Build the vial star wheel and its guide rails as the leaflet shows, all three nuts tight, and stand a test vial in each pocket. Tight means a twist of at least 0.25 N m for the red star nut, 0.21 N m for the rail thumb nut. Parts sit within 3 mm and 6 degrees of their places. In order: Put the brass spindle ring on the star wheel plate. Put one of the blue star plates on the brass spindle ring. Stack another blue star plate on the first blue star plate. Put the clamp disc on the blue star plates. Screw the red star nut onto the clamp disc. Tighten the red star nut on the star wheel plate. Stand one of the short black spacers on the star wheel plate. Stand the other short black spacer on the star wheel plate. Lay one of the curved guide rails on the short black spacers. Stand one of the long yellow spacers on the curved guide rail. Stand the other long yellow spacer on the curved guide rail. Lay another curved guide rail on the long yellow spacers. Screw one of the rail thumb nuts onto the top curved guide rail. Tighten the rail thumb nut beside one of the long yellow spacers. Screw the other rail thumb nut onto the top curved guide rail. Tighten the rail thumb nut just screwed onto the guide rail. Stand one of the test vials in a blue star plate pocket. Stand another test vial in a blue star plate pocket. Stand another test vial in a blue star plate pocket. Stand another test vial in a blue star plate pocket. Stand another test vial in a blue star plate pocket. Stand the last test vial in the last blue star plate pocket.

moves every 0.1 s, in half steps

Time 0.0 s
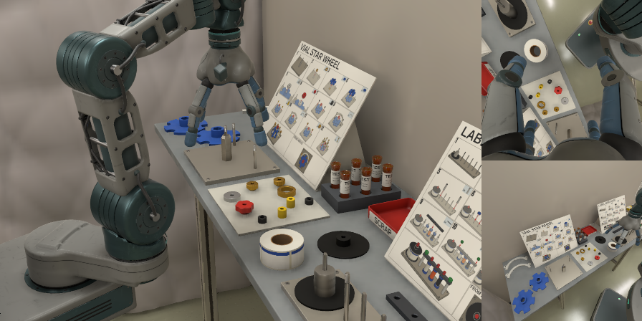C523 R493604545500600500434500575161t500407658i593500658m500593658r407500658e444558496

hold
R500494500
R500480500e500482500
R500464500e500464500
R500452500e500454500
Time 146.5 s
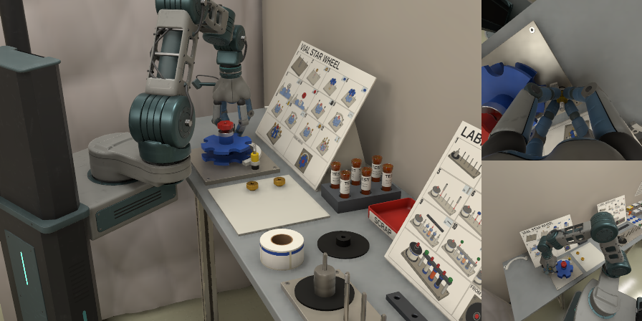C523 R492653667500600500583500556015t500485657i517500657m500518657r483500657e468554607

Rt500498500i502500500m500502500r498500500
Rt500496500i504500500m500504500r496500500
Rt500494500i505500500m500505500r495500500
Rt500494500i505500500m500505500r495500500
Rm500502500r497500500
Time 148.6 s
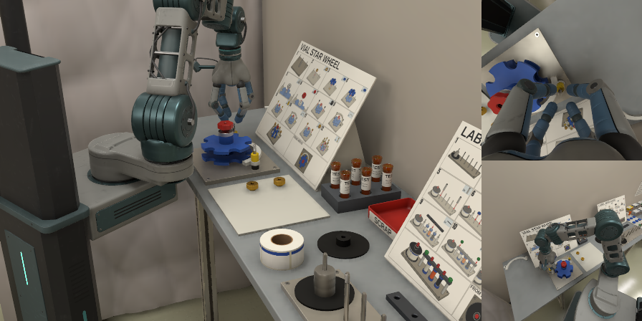C523 R492641668500600500583499556032t500474657i525500657m500525657r475500657e468551605

R511492599500484500500t500467500i536500500m500536500r464500500
R514494621500480500500t500468500i533500500m500533500r467500500
R514496623500480500500e528542602
R517500619500480500500
R525506618500480500500
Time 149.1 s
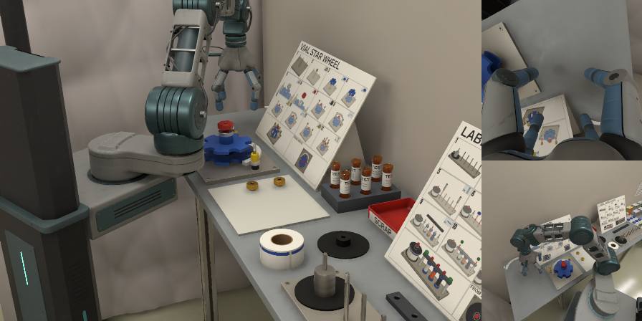C523 R495639697500600499573501569118t500431657i568500658m500568658r432500658e476560630

R537514615502478498500
R548522608502480498500
R565532592502482498500
R580542583502484500500e542568586
R589550568502486500500
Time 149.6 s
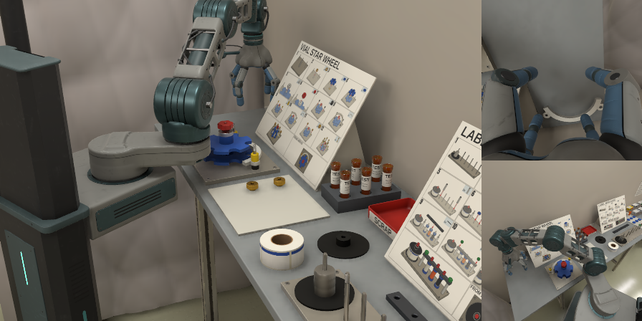C523 R507645722499600499561501579120t500431657i569500658m500569658r431500658e485575657

R591552554502488498500
R574544539504492498500
R552534523
R529520509502500498500
R510512503
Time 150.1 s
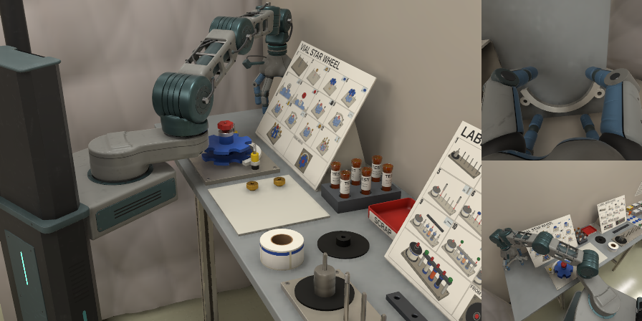C523 R526656733499600500555501584120t500431657i569500658m500569658r431500658e493587669

R500506502
hold
hold
hold
hold
R502502498500496500500t500497500i503500500m500503500r497500500
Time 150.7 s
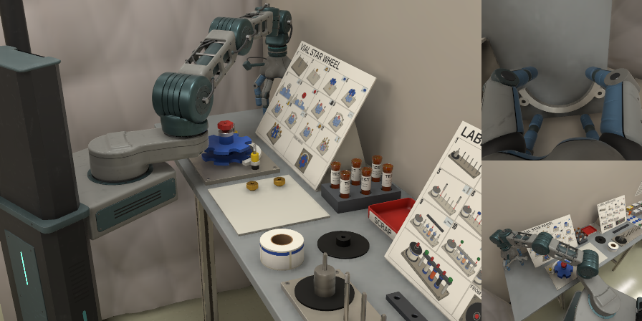C523 R526657733500600500555500584120t500431657i569500658m500569658r431500658e493587669

R506504497500490500500
R510506497500486500500t500498500
R508508499500490500500
R502512500
R498512500
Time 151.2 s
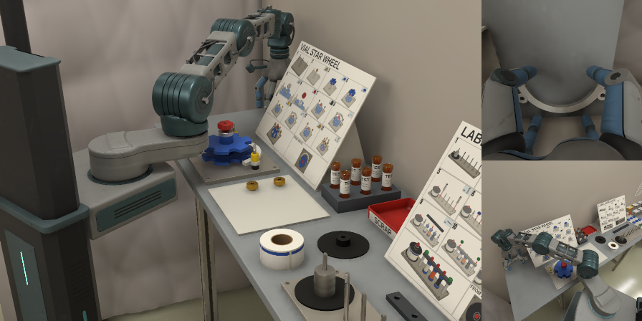C523 R527659733500600500548500588125t500428657i572500658m500571658r428500658e494588669

R498512500
R500510500
R500512500
R502512500
hold
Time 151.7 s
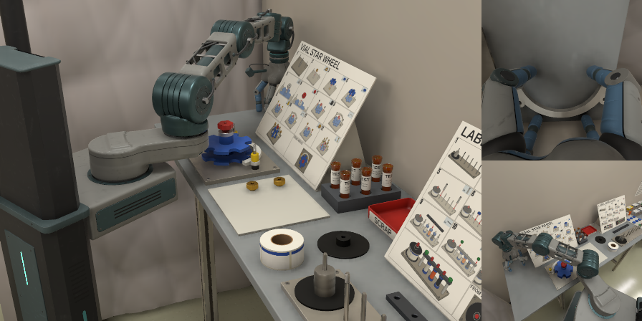C523 R527662733500600500548500588125t500428657i572500658m500571658r428500658e494589669

R500504498
hold
hold
hold
Rt500508500i492500500m500492500r508500500
Rt500512500i488500500m500488500r512500500
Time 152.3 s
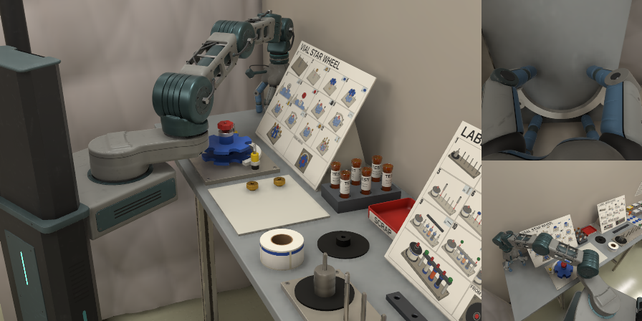C523 R527662732500600500548500588122t500429657i571500658m500571658r429500658e494589669

Rt500512500r512500500
Rt500512500i489500500m500488500r512500500
Rt500512500i488500500m500488500r512500500
Rt500512500i488500500m500488500r512500500
Rt500512500i488500500m500488500r512500500
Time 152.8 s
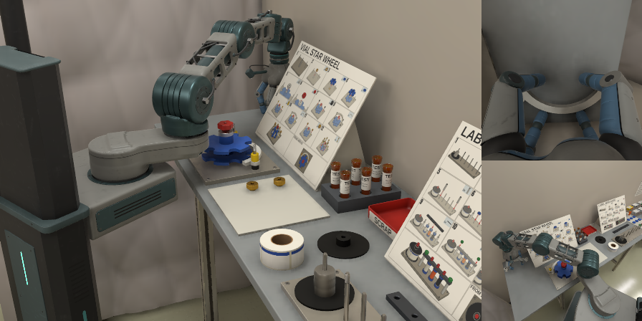C523 R527662732500600500548500588085t500449658i553500658m500553658r447500658e494589669

Rt500512500i488500500m500488500r512500500
Rt500512500i487500500m500487500r512500500
Rt500512500i487500500m500487500r513500500
Rt500512500i487500500m500487500r513500500
Rt500505500i488500500m500487500r513500500
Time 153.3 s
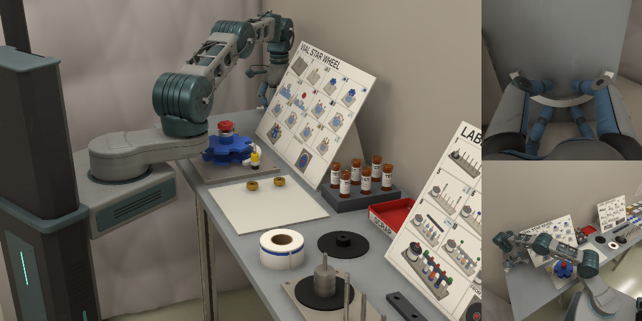C523 R527662732500600500548500588049t500468658i535500658m500535658r465500658e494589669

Rt500506500i494500500m500494500r506500500
Rt500501499m500497499
Rt500505499i495500498m500495498r505500498
Rt500508497i489500495m500489495r511500495
R500498500t500499500i498500499m500499499r502500499
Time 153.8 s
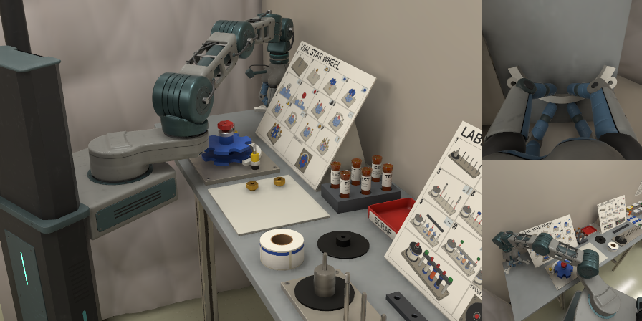C523 R527662732500600500548500588031t500475656i525500656m500525656r475500656e494589669

R502494502t500502500i495500499m500495499r505500499
R504490502t500497502i504500503m500504503r496500503
Rt500499501m500503502r497500502
hold
Ri502500500
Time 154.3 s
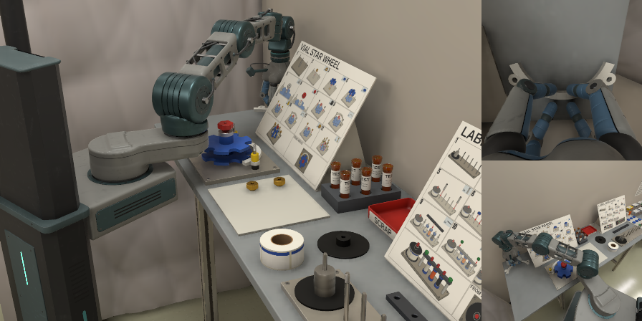C523 R528661733500600500548500588034t500474657i526500658m500526657r474500658e494589669

hold
Rt500502500i497500500m500498500r503500500
Rt500512500i488500500m500488500r512500500
Rr512500500
Rt500506500i494500500m500494500r506500500
Rt500505497i492500496m500492496r509500496
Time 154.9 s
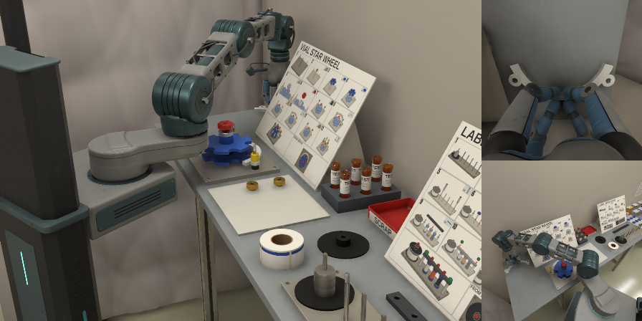C523 R528661733500600500548500588014t500484657i516500657m500517657r484500657e494589669

Rt500507497i489500495m500490495r512500495
Rt500507497i488500495m500489495r512500494
Rt500508497i487500494m500488495r513500494
Rt500509496i486500493m500487494r514500493
R500492500i485500492m500486493r515500492
R498480500t500510495i484500492m500485492r517500492
R471460493e486478481
R436446480500498500500
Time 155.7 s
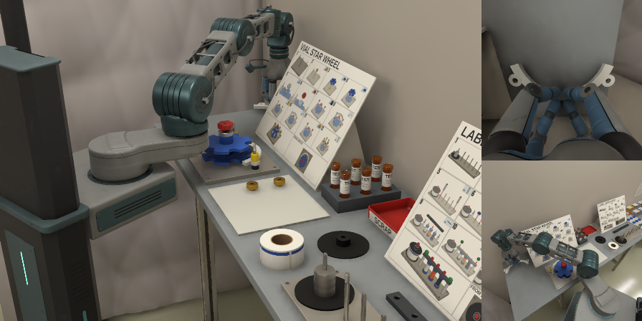C523 R527658733500600500548500588013t500484657i516500658m500516657r484500658e493587668

R415442456
R413444434500498500500
R431452408
R451458388498498502500
R472466376498498502500e477444382
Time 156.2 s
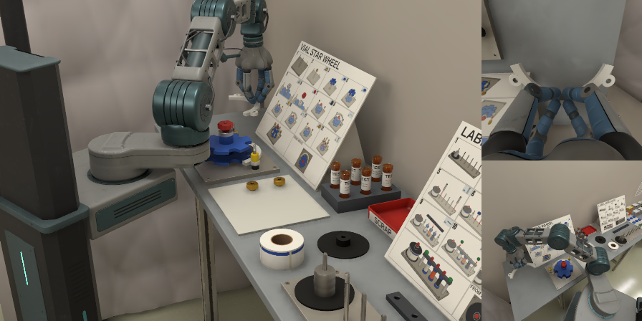C523 R507644714501600500546499589013t500484657i516500658m500516657r484500658e482569646

R486474369e478450379
R495478366498498502500e479452383
R501482365e477458388
R505486367498498502500
R507488365
